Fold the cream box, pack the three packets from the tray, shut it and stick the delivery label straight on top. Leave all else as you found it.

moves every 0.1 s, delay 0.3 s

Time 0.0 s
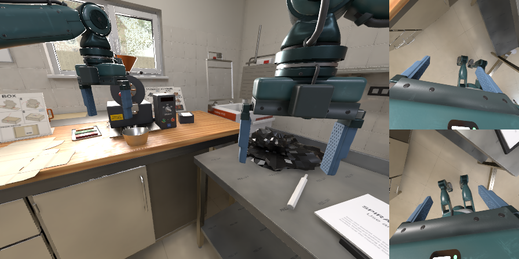C519 R537526298500600501597500474110e595487253 L444518344501600500597500474110e409489283 E515519

hold
E510504
E535514
E569527
E599539
E615546
E612545
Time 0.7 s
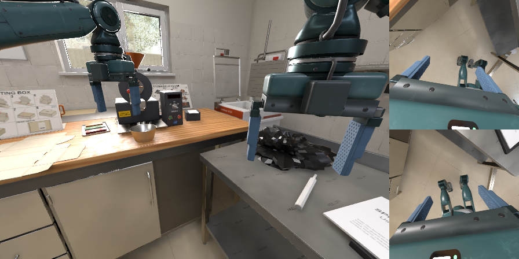C521 R543526295500600501594500467110e597486246 L453518348501600500594500467110e413489290 E520521

E590536
E556522
hold
hold
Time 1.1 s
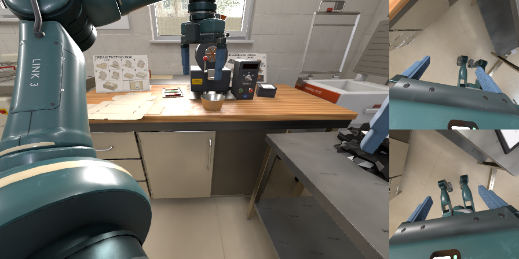C530 R567522275500600501573500432110e598482208 L506514359501600500573500432110e447485322 E543530

hold
hold
hold
hold
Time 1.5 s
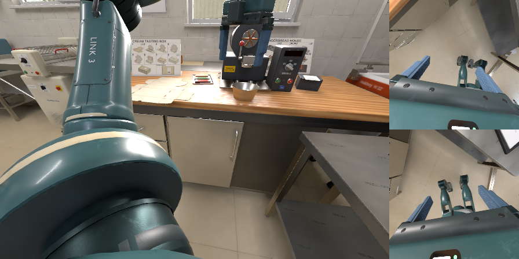C535 R575520262500600501559500419110e592480191 L532512357501600500559500419110e466483332 E554534

R500499500 L500499500
R500496500e500496500 L500496500e500496500
R500489500e500489500 L500489500e500489500
R500482500e500482500 L500482500e500482500
R500477500e499479500 L500477500e501478499
R500474500e499478501 L500474500e502477499
R500476500e500478500 L500476500e501478499
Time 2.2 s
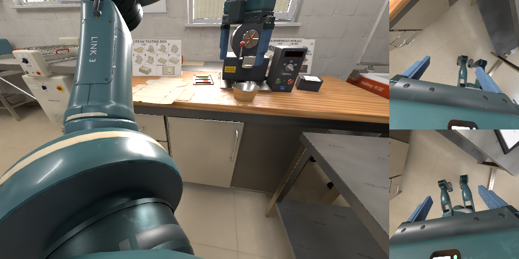C535 R575519262500600501559500419110e592479190 L532511357501600500559500419110e466482331 E554534

R500478500e500478500 L500478500e500478500
R500480500e500479500 L500479500e500479500
R500480500e500479500 L500479500e500480500
R500479500e500480500 L500479500e500480500
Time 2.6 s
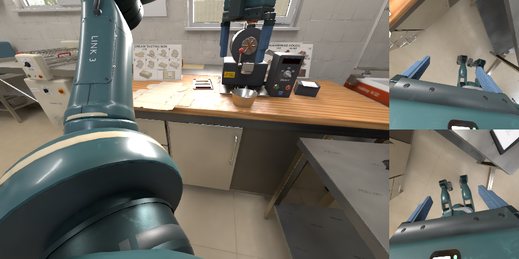C535 R576518262500600501559500419110e592480191 L532510357501600500559500419110e467482331 E554534

R500480500e500480500 L500481500e500480500
R500481500e500480500 L500482500e500480500
R500481500e500480500 L500481500e500480500
R500481500e501480500 L500481500e500480501
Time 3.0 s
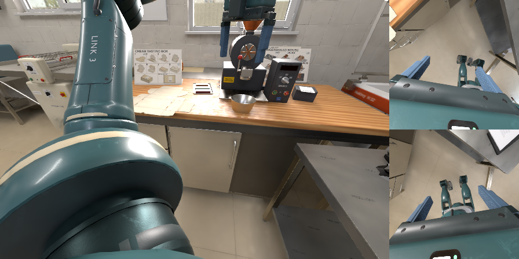C535 R576518262500600501559500419110e592480191 L532510357501600500559500419110e467482331 E554534

R500486500e502481499 L500485500e498481502
R500493500e502488499 L500493500e498489502
hold
hold
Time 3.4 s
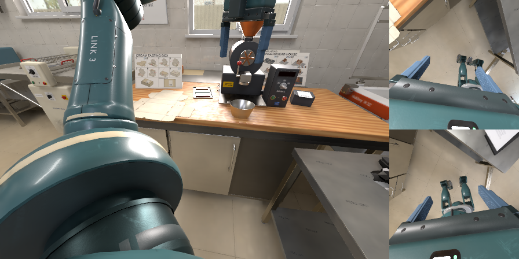C535 R576518262500600501559500419110e592480191 L532510357501600500559500419110e467482331 E554534

hold
hold
hold
B500501501
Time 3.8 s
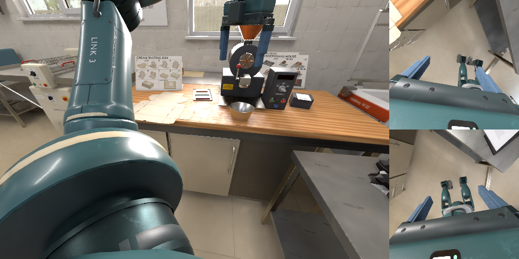C535 R576520262500600501558500419110e592480190 L532512357501600500559500419110e466483332 E554534

B501503502
B502505503
B503507505
B504510507
B505512509
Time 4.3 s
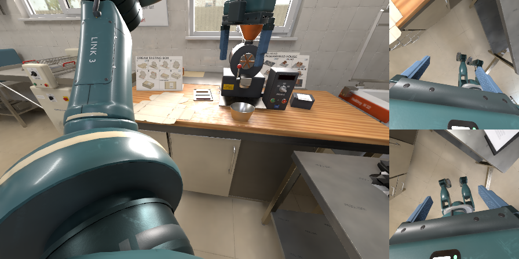C535 R576520262500600501559501419110e592480190 L532512357501600500559500419110e466483332 E554534

B506515510
B507517512
B507519514
B508521515
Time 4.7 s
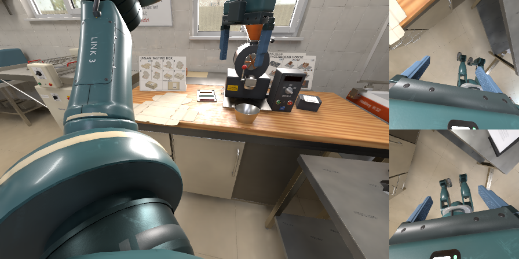C535 R576520262500600501559500419110e592480189 L532512357501600500559500419110e467483331 E554534

B509523516
B510525518
B510527519
B511529520
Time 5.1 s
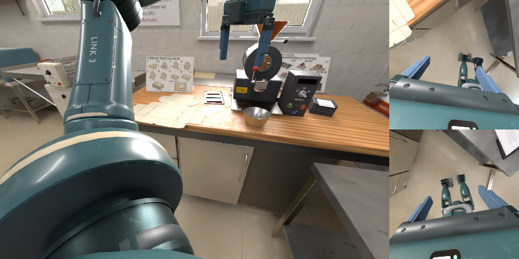C535 R576520262500600501559500419110e593480189 L532512357501600500559500419110e467483331 E554534

B512531522
B512532523
B512533524
B513535525
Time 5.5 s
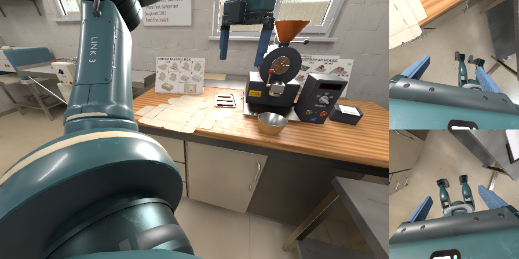C535 R576520262500600501559500419110e593480188 L532512357501600500559500419110e468483330 E554534

B514537526
B514538526
B514538527
B515539528
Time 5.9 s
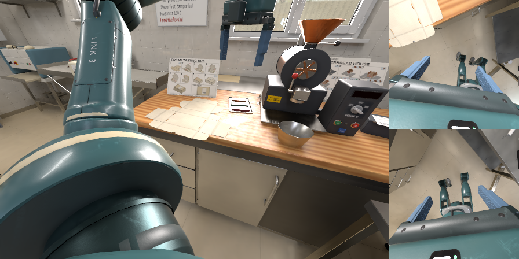C535 R576520262500600501559501419110e593480188 L532512357501600500559500419110e468483330 E554534

B515540528
B515541528
L500500500 B515541529
B515541529
